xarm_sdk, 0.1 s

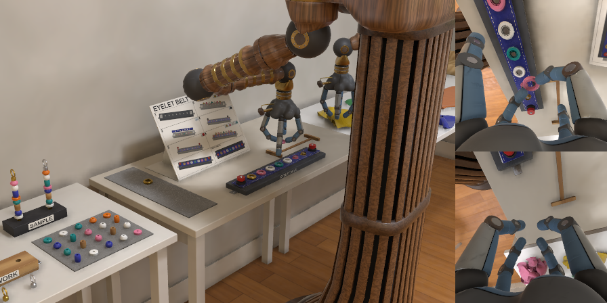R 318 -497 146, 0 0 -100, 37 -93 0, 42, tips 0 -31 179, 31 1 179, 0 31 179, -31 0 179. L 391 -161 101, 0 1 -100, 89 45 0, 29, tips 0 25 163, 121 0 175, 0 -24 163, -116 0 177. Base. Camera -725 1727 942, 55 -75 -38, -81 -59 1
right.set_servo_cartesian([317.7, -497.1, 146.3, 179.8, 0.1, 21.7])
right.set_gripper_position(181)
right.move_thumb(0.0, -30.5, 178.5)
right.move_index(30.6, 0.5, 178.6)
right.move_middle(0.1, 30.7, 178.6)
right.move_ring(-30.5, 0.1, 179.0)
left.set_servo_cartesian([391.2, -161.1, 100.9, 179.8, -0.5, 116.6])
left.set_gripper_position(125)
left.move_thumb(0.0, 24.9, 163.0)
left.move_index(120.6, 0.0, 175.4)
left.move_middle(0.2, -23.5, 162.9)
left.move_ring(-116.4, 0.1, 176.5)
base.move(0.0, 0.0, 0.0)

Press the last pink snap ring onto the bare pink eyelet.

right.set_servo_cartesian([317.7, -496.9, 146.2, 179.9, 0.1, 21.7])
right.set_gripper_position(179)
right.move_thumb(0.0, -29.8, 178.5)
right.move_index(31.5, 1.0, 179.0)
right.move_middle(0.2, 30.8, 178.6)
right.move_ring(-30.1, 0.2, 178.9)
left.set_servo_cartesian([367.4, -188.2, 76.7, 179.9, 0.0, 116.6])
left.set_gripper_position(61)
left.move_thumb(0.0, 19.5, 159.5)
left.move_index(120.3, 0.0, 175.6)
left.move_middle(-0.5, -14.4, 156.9)
left.move_ring(-116.7, 0.1, 176.4)
base.move(0.1, 0.0, 0.0)
